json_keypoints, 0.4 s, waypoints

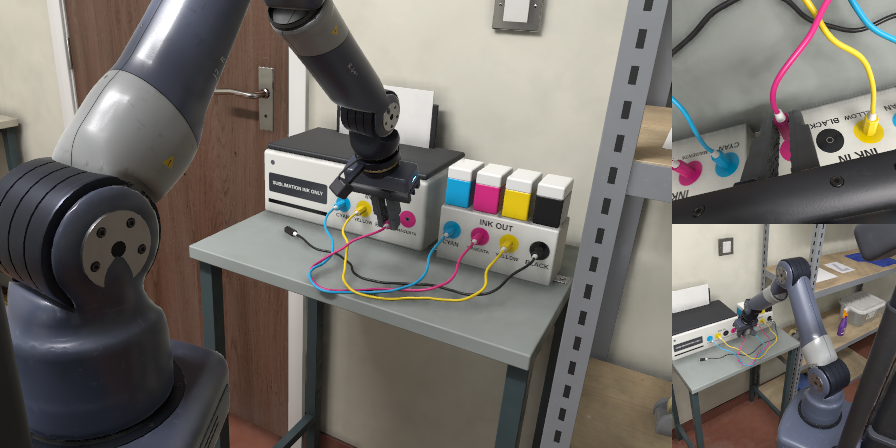R 565 -271 80, 39 -17 -90, 41 91 0, 12. Camera -397 -266 458, 92 8 -38, 10 -99 3
{"arm": {"points": [518.0, -251.0, 188.6, 558.4, -286.1, 80.0, 571.5, -256.7, 80.1]}}

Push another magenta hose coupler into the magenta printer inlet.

{"arm": {"points": [529.6, -259.8, 177.4, 572.0, -290.5, 68.9, 580.5, -272.3, 69.0]}}
